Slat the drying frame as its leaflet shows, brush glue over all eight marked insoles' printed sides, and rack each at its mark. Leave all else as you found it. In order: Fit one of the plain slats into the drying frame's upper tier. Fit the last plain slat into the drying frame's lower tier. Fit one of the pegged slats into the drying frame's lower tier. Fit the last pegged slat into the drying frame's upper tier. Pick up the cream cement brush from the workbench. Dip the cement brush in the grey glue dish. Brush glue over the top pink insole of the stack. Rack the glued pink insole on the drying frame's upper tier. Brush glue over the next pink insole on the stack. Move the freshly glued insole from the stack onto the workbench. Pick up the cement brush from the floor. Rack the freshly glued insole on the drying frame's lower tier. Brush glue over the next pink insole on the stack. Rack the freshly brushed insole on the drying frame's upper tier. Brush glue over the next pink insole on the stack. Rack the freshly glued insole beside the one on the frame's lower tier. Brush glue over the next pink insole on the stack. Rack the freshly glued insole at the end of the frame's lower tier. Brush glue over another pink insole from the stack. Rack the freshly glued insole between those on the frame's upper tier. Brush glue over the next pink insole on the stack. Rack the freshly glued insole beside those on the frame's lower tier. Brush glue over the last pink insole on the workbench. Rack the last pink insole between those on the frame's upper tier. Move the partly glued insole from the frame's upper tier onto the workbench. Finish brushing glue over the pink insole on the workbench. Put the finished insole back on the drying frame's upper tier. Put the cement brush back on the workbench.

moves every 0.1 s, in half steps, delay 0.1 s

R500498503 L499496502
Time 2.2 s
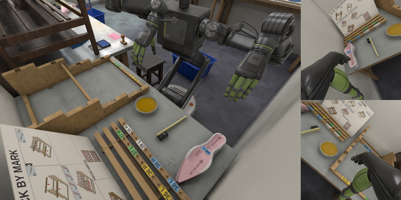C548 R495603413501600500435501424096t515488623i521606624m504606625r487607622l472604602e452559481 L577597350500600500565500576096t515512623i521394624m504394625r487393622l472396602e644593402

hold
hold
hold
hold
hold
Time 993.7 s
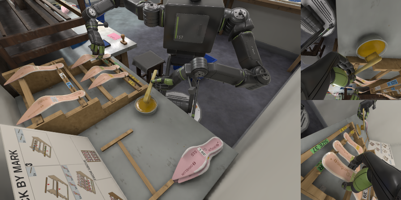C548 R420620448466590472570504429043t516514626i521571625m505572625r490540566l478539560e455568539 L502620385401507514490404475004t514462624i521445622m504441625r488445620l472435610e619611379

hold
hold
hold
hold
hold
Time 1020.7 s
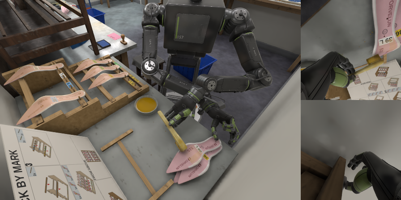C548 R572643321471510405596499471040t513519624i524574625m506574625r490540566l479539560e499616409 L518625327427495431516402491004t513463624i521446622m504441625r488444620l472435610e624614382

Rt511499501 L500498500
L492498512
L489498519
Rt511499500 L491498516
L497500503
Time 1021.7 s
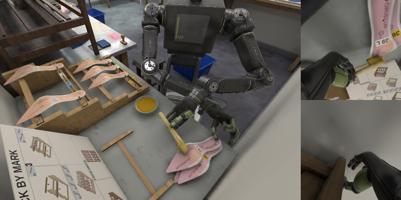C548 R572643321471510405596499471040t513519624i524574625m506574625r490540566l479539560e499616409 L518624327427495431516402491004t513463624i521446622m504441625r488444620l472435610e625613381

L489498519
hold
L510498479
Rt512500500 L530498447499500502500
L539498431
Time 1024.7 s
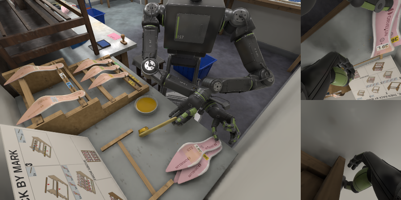C548 R572642321471510405596500471040t517519625i524574625m506574625r490540566l479539560e499616409 L524625332428480433526403500000t513456622i521448621m504441625r489448619l472435610e633620388

hold
Rt508501499
Rt507501499
hold
Rt506501500
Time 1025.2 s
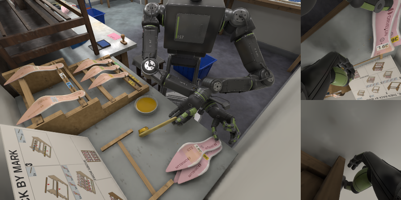C548 R572642320471510405596500471040t517519624i524574625m506574625r490540566l479539560e499616409 L524625332428480433526403500000t513456622i521448621m504441625r489448619l472435610e633620388

hold
hold
Rt506501500
Rt505501500
hold
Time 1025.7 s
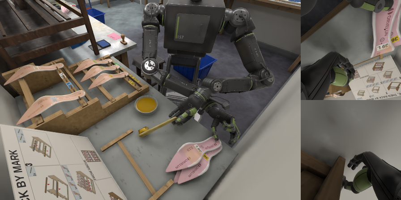C548 R572642320471510405596500471040t516519624i524574625m506574625r490540566l479539560e499616409 L524625332428480433526403500000t513456622i521448621m504441625r489448619l472435610e633620388

hold
hold
hold
Rt505500500
hold
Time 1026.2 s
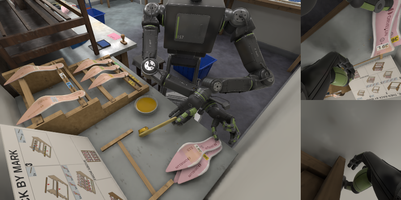C548 R572642320471510405596500471040t516519624i524574625m506574625r490540566l479539560e499616409 L524625332428480433526403500000t513456622i521448621m504441625r489448619l472435610e633620388

hold
Rt504500501
hold
Rt504501501
hold
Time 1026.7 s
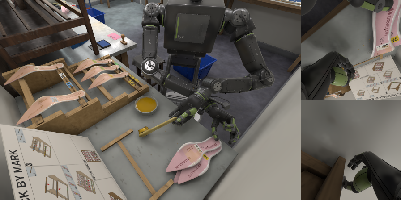C548 R572642321471510405596500471040t515519625i524574625m506574625r490540566l479539560e499616409 L524625332428480433526403500000t513456622i521448621m504441625r489448619l472435610e633620388

hold
hold
hold
Rt504500499
hold
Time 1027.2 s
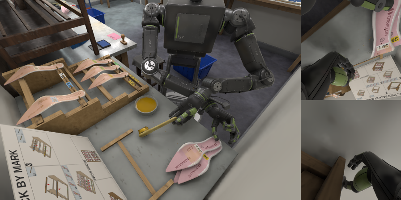C548 R572642321471510405596500471040t515519625i524574625m506574625r490540566l479539560e499616409 L524625332428480433526403500000t513456622i521448621m504441625r489448619l472435610e633620388

hold
hold
hold
hold
hold
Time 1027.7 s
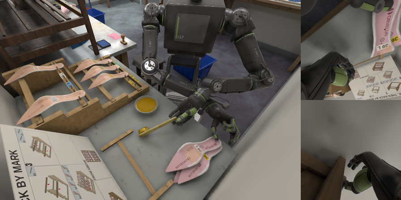C548 R572642320471510405596500471040t515519624i524574625m506574625r490540566l479539560e499616409 L524625332428480433526403500000t513456622i521448621m504441625r489448619l472435610e633620388

hold
hold
Rt504500501
hold
hold
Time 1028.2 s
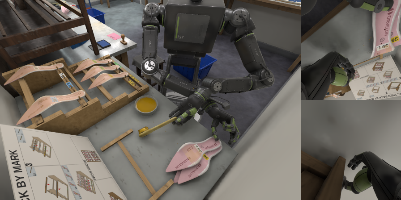C548 R572642321471510405596499471040t515519624i524574625m506574625r490540566l479539560e499616409 L524625332428480433526403500000t513456622i521448621m504441625r489448619l472435610e633620388

hold
hold
hold
hold
hold
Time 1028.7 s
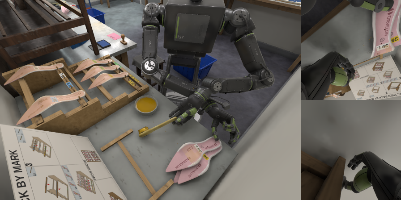C548 R572642321471510405596499471040t515519625i524574625m506574625r490540566l479539560e499616409 L524625332428480433526403500000t513456622i521448621m504441625r489448619l472435610e633620388

hold
hold
hold
Rt504501499
hold
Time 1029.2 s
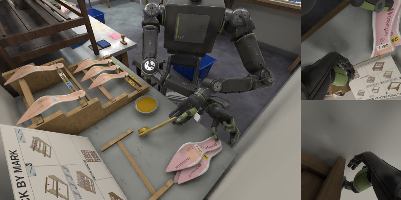C548 R572642321471510405596499471040t515519625i524574625m506574625r490540566l479539560e499616409 L524625332428480433526403500000t513456622i521448621m504441625r489448619l472435610e633620388

hold
Rt504500500
hold
hold
hold
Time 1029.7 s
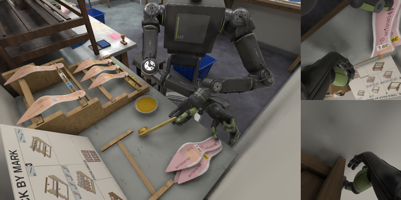C548 R572642320471510405596499471040t515519624i524574625m506574625r490540566l479539560e499616409 L524625332428480433526403500000t513456622i521448621m504441625r489448619l472435610e633620388

hold
hold
Rt505500501
hold
hold
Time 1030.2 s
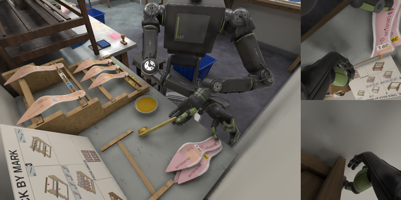C548 R572642321471510405596499471040t515519624i524574625m506574625r490540566l479539560e499616409 L524625332428480433526403500000t513456622i521448621m504441625r489448619l472435610e633620388

hold
hold
hold
hold
hold
